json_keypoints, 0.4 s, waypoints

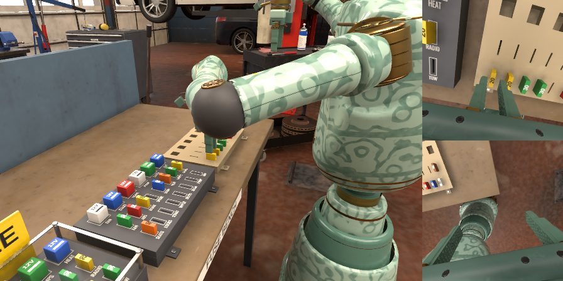R 331 -242 300, 0 0 -100, 0 -100 0, 110. L 431 175 67, -1 0 -100, 0 -100 0, 20. Base. Camera 172 838 427, 33 -84 -43, -93 -36 -1
{"right": {"points": [330.8, -241.5, 419.9, 330.7, -176.5, 299.9, 330.7, -306.5, 299.9]}, "left": {"points": [431.4, 175.5, 186.6, 430.7, 155.6, 66.6, 430.6, 195.3, 66.6]}, "base": [0.0, 0.0, 0.000]}

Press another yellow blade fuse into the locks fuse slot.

{"right": {"points": [330.7, -241.5, 419.9, 330.6, -176.5, 299.9, 330.6, -306.5, 299.9]}, "left": {"points": [431.0, 176.5, 175.5, 430.3, 156.6, 55.5, 430.2, 196.3, 55.5]}, "base": [0.1, 0.0, 0.000]}
